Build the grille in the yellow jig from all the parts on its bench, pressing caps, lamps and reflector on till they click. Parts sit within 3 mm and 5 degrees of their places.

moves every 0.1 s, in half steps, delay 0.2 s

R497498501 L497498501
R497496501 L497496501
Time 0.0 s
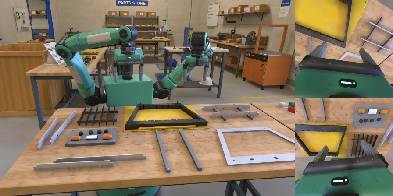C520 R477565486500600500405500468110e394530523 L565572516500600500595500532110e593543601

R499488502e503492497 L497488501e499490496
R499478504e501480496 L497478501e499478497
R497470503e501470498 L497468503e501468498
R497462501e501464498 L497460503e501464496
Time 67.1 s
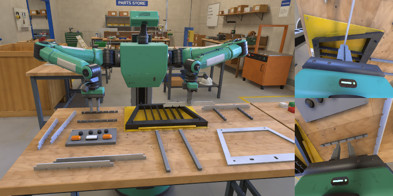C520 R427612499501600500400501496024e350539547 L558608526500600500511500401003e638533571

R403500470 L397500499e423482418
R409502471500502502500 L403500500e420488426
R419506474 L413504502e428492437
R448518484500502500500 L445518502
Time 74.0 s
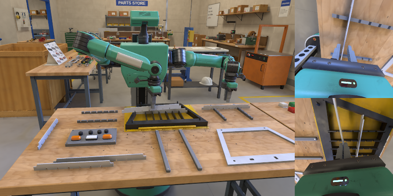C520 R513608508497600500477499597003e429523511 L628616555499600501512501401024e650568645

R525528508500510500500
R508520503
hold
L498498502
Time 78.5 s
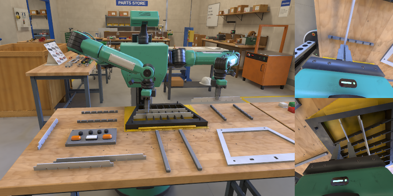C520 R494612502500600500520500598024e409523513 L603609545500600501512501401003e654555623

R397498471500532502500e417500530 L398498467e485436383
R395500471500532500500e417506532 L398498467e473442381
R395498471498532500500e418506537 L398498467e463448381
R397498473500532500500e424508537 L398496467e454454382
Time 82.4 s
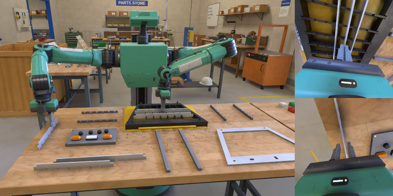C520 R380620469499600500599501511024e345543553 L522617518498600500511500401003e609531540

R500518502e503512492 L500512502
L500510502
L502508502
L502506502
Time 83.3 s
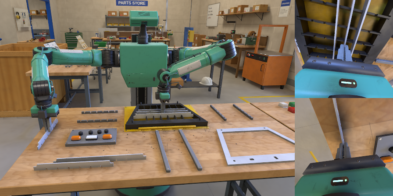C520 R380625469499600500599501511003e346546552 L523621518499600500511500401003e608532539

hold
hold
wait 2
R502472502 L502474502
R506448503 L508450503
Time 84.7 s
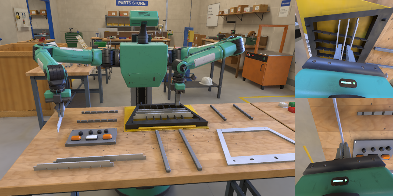C520 R397608478499600500595501530003e345541553 L546609522499600500512500401016e629529559

R596496550500470500500e527486466 L606498519
R596496550500468498500e532484462 L603498517
R596498550500468498500 L581500514
R594500550500470500500 L555498510
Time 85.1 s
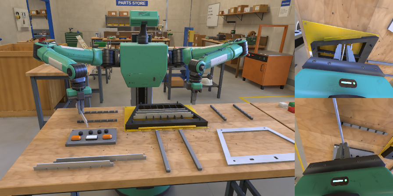C520 R418608488498600500586501551003e350538548 L570608525500600500511500401016e643535580

R594500550502470500500 L527500506
R594500552502470500500e556480447
R594498552500470500500e564478447
R596498550500468498500e566482447
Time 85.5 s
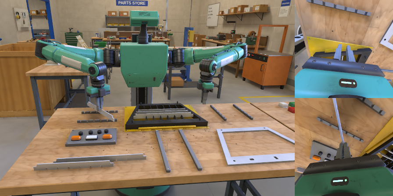C520 R439608499498600500571501570003e358535538 L583609527500600500512500401016e648540592

R596498550500468498500e576484446 L500496502
R594498552500470500500e582486447
R594498552500470500500e586488450
R596498552502470498500e594490453
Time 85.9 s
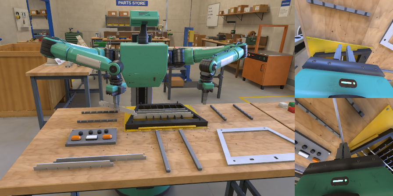C520 R463608511498600499550501587003e378529524 L583609527500600500512500401016e648540592

R596498552502470498500e597492457
R592498550500470500500e600494462
R594498552500468500500e606496467
R594498552500468498500e607498475
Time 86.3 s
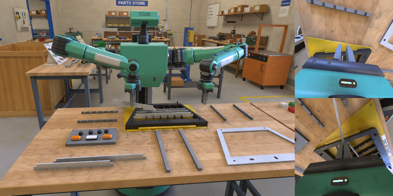C520 R484608522498600500529501596003e400527514 L583609527500600500512500401016e648540592

R592500550500470498500
R590500549500470500500
R586502547500472500500
R579506544500474498500
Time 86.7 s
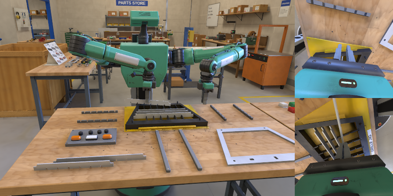C520 R502608531498600499508501600003e418526510 L583609527500600500512500401016e648540592

R550520529500482498500
R522530513
R505520505500498498500 L496498501
hold
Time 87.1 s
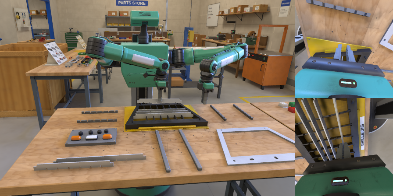C520 R519611540498600499490501599003e438529509 L583609527500600500512500401016e648540592

hold
hold
hold
hold
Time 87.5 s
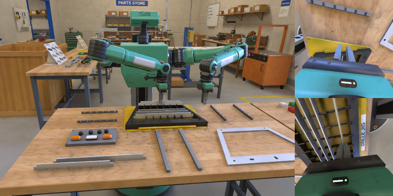C520 R520613540499600499489500599003e439531509 L583609527500600500512500401016e648540592

R496500501 L496498501
R492500501 L494496501
hold
hold
hold
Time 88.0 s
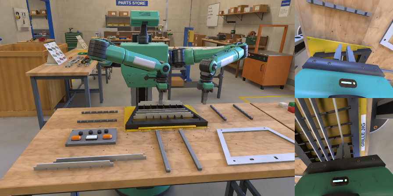C520 R520613540498600499489501599003e438531509 L583609527500600500512500401016e648540592

R500504502
R500510502
R500512502
R500510502500500500500
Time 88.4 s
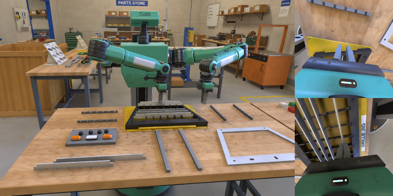C520 R520614540498600499489500599003e439531509 L583609527500600500512500401016e648540592

R499506504
R499504504
R500506502500500498500
R498508502501500496500
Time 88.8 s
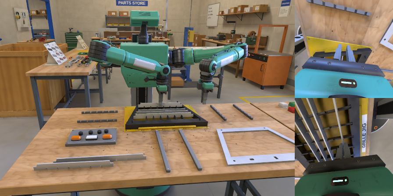C520 R520616540498600499489500599003e439533508 L583609527500600500512500401016e648540592

R496510501
R496510501
R498510502
R498508502
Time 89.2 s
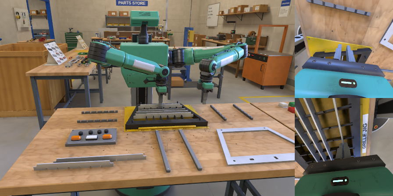C520 R520619540500600500489500599003e439534508 L583609527500600500512500401016e648540592

hold
hold
R498498502500500500513
hold
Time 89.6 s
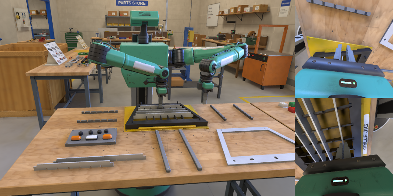C520 R520620540500600500489500599003e439535508 L583609527500600500512500401016e648540592

hold
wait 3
R500486502e500488502
R500470502
R498452502
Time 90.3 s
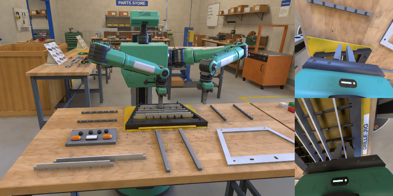C520 R520620540500600500489500599016e439535508 L583609527500600500512500401016e648540592

R498446502
R498452502
R498466502
R498482502
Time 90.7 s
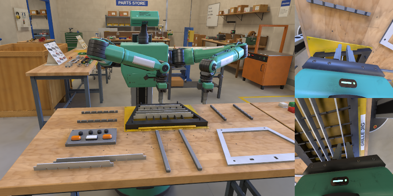C520 R520611540500600500489500599016e438530509 L583609527500600500512500401016e648539592

hold
hold
B500500501
L498498502 B499496511
B498489528
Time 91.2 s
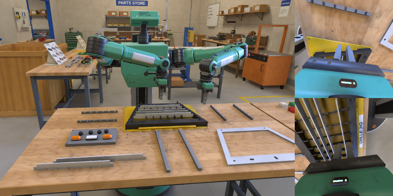C520 R520607540500600500489500599016e437527509 L583609527500600500512500401016e648539592

B497482544
B496477555
B496475559
B497477555
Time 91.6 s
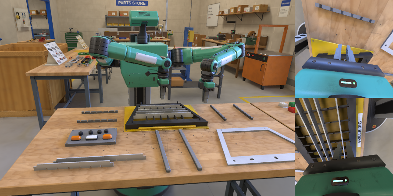C520 R523607543500600500481500598016e442527506 L586609535500600500519500402016e646539604

B497483544
B498490527
hold
hold
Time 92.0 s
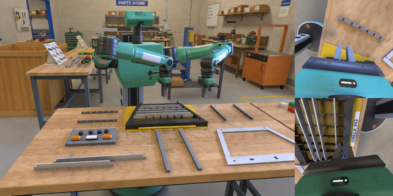C520 R526607549500600500465500594016e453527500 L590608552500600500535500406016e639539630

hold
hold
hold
R484498480500502500508
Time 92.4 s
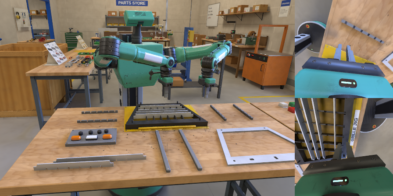C520 R527607550500600500464500593016e454527499 L591609553500600500536500407016e638539633

R474500454
R460502429500504500500
R450502412500504500500
R445502405500504500500 L497498501
